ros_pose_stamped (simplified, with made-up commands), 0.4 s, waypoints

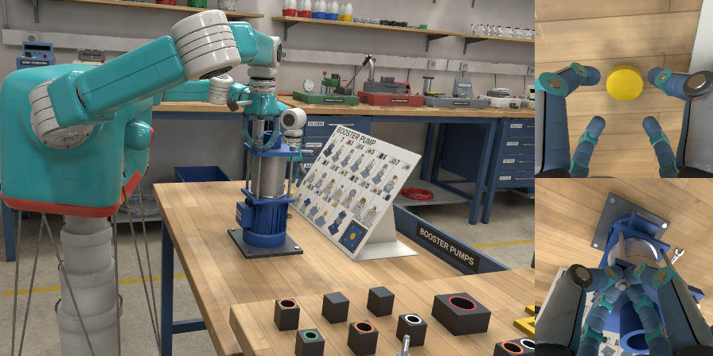R 431 -84 266, 3 6 -100, 5 100 6, 7, tips 0 -10 122, 8 0 121, 0 10 123, -11 0 123. L 552 360 55, 0 0 -100, 86 -52 0, 60, tips 0 37 123, 37 0 123, 0 -36 123, -36 0 123. Base. Camera 387 -1174 498, 6 96 -27, 100 -4 7
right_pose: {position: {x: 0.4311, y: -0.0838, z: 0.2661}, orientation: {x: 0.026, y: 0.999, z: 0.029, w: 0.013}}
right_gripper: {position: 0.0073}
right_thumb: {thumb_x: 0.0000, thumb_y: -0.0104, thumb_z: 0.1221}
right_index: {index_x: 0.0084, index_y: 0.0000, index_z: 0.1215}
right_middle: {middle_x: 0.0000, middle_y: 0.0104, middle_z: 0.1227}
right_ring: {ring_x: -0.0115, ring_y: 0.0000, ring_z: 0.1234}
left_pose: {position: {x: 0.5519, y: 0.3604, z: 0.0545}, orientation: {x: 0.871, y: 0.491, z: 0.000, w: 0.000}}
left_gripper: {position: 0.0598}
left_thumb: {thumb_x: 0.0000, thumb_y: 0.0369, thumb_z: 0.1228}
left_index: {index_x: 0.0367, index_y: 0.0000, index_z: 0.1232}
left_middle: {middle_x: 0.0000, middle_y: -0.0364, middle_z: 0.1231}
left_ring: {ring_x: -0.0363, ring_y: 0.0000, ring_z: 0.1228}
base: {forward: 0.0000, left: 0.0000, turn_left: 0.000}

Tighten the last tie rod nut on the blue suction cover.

right_pose: {position: {x: 0.4306, y: -0.0832, z: 0.2657}, orientation: {x: 0.028, y: 0.999, z: 0.028, w: 0.015}}
right_gripper: {position: 0.0000}
right_thumb: {thumb_x: -0.0010, thumb_y: 0.0129, thumb_z: 0.1041}
right_index: {index_x: -0.0171, index_y: 0.0010, index_z: 0.1025}
right_middle: {middle_x: -0.0040, middle_y: -0.0240, middle_z: 0.0926}
right_ring: {ring_x: 0.0251, ring_y: 0.0000, ring_z: 0.0915}
left_pose: {position: {x: 0.5524, y: 0.3604, z: 0.0542}, orientation: {x: 0.871, y: 0.491, z: -0.001, w: 0.000}}
left_thumb: {thumb_x: 0.0000, thumb_y: 0.0363, thumb_z: 0.1228}
left_index: {index_x: 0.0366, index_y: 0.0000, index_z: 0.1231}
left_middle: {middle_x: 0.0000, middle_y: -0.0365, middle_z: 0.1230}
left_ring: {ring_x: -0.0364, ring_y: 0.0000, ring_z: 0.1227}
